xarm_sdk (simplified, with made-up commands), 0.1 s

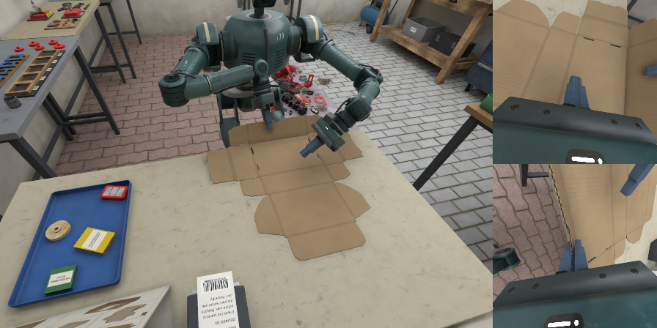R 378 -45 60, 55 9 -83, 84 0 55, 3. L 540 29 60, 3 -71 -70, -100 -6 1, 0. Base. Camera 1047 -303 618, -66 17 -73, 24 97 1
right.set_servo_cartesian([377.5, -45.1, 59.7, 146.7, -4.7, 92.8])
right.set_gripper_position(21)
left.set_servo_cartesian([539.8, 28.6, 59.7, 179.1, -45.4, -85.9])
left.set_gripper_position(0)
base.move(0.0, 0.0, 0.0)

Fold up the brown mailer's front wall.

right.set_servo_cartesian([346.3, -44.3, 87.6, 156.2, -5.5, 91.9])
right.set_gripper_position(0)
left.set_servo_cartesian([568.2, 72.5, 68.8, 178.3, -37.8, -79.9])
left.set_gripper_position(3)
base.move(0.1, 0.0, 0.0)
